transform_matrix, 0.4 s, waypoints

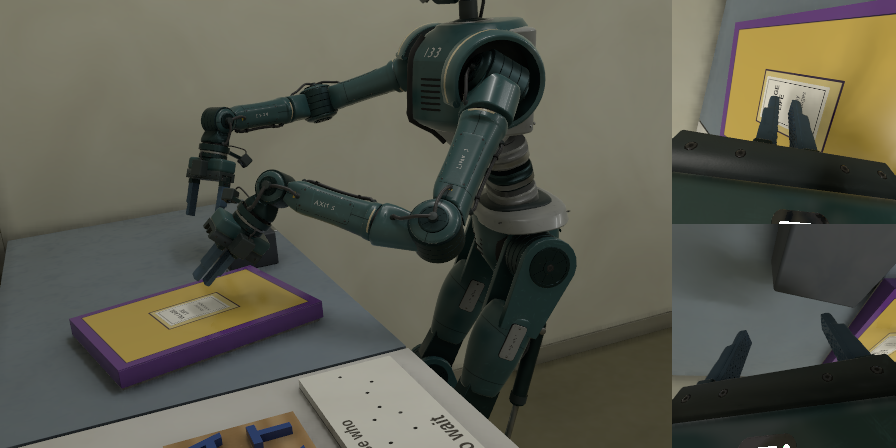R 617 -129 939, 27 27 -93, -69 72 1, 85. L 606 229 916, 71 -2 -70, -66 -35 -66, 13. Base. Camera 483 1564 1385, -9 -95 -29, -99 12 -9
right matrix: -0.674 -0.689 0.265 0.617 -0.635 0.724 0.269 -0.129 -0.377 0.013 -0.926 0.939; gripper: 0.085
left matrix: 0.229 -0.663 0.713 0.606 -0.936 -0.350 -0.025 0.229 0.266 -0.662 -0.701 0.916; gripper: 0.013
base: 0.000 0.000 0.000

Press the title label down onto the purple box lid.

right matrix: -0.674 -0.689 0.265 0.617 -0.635 0.724 0.269 -0.129 -0.378 0.013 -0.926 0.939
left matrix: 0.276 -0.774 0.569 0.657 -0.911 -0.400 -0.103 0.248 0.308 -0.490 -0.815 0.907
